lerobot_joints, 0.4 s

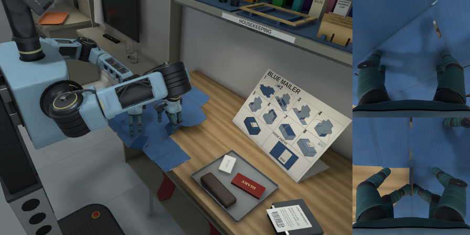R joints 105 19 -128 85 -67 62 142, 489 -101 917, -8 0 -100, -3 100 0, 80, tips 19 -48 131, 19 48 131, -19 7 125, -19 -7 125. L joints 72 25 -97 102 -109 79 138, 399 41 864, 0 0 -100, 53 85 0, 112, tips 18 65 131, 19 -66 131, -19 -67 131, -19 65 131. Torso joints 746. Base. Camera -59 -806 1642, 51 61 -61, 79 -61 4
{"right_j1.pos": 104.5, "right_j2.pos": 19.2, "right_j3.pos": -127.9, "right_j4.pos": 84.8, "right_j5.pos": -66.8, "right_j6.pos": 62.2, "right_j7.pos": 142.1, "right_grip.pos": 72, "right_thumb_x.pos": 18.5, "right_thumb_y.pos": -48.5, "right_thumb_z.pos": 130.8, "right_index_x.pos": 18.6, "right_index_y.pos": 48.2, "right_index_z.pos": 131.1, "right_middle_x.pos": -18.6, "right_middle_y.pos": 6.8, "right_middle_z.pos": 125.2, "right_ring_x.pos": -18.6, "right_ring_y.pos": -7.1, "right_ring_z.pos": 125.1, "left_j1.pos": 72.3, "left_j2.pos": 25.5, "left_j3.pos": -97.3, "left_j4.pos": 102.2, "left_j5.pos": -109.3, "left_j6.pos": 79.0, "left_j7.pos": 137.6, "left_grip.pos": 100, "left_thumb_x.pos": 18.5, "left_thumb_y.pos": 65.4, "left_thumb_z.pos": 131.2, "left_index_x.pos": 18.6, "left_index_y.pos": -66.2, "left_index_z.pos": 131.0, "left_middle_x.pos": -18.6, "left_middle_y.pos": -66.6, "left_middle_z.pos": 131.3, "left_ring_x.pos": -18.6, "left_ring_y.pos": 65.4, "left_ring_z.pos": 131.2, "t1.pos": 745.6, "forward.pos": 0.0, "left.pos": 0.0, "turn_left.pos": 0.0}

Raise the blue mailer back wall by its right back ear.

{"right_j1.pos": 104.8, "right_j2.pos": 21.4, "right_j3.pos": -127.5, "right_j4.pos": 90.2, "right_j5.pos": -63.4, "right_j6.pos": 65.4, "right_j7.pos": 143.2, "right_grip.pos": 72, "right_thumb_x.pos": 18.5, "right_thumb_y.pos": -48.7, "right_thumb_z.pos": 130.8, "right_index_x.pos": 18.6, "right_index_y.pos": 48.2, "right_index_z.pos": 130.9, "right_middle_x.pos": -18.6, "right_middle_y.pos": -6.0, "right_middle_z.pos": 118.1, "right_ring_x.pos": -18.6, "right_ring_y.pos": 6.3, "right_ring_z.pos": 117.3, "left_j1.pos": 71.6, "left_j2.pos": 25.3, "left_j3.pos": -97.8, "left_j4.pos": 101.4, "left_j5.pos": -110.0, "left_j6.pos": 78.3, "left_j7.pos": 138.1, "left_grip.pos": 90, "left_thumb_x.pos": 19.5, "left_thumb_y.pos": 63.6, "left_thumb_z.pos": 131.5, "left_index_x.pos": 18.6, "left_index_y.pos": -63.6, "left_index_z.pos": 132.0, "left_middle_x.pos": -18.6, "left_middle_y.pos": -62.9, "left_middle_z.pos": 132.9, "left_ring_x.pos": -18.6, "left_ring_y.pos": 61.0, "left_ring_z.pos": 132.9, "t1.pos": 744.8, "forward.pos": 0.1, "left.pos": 0.0, "turn_left.pos": 0.0}
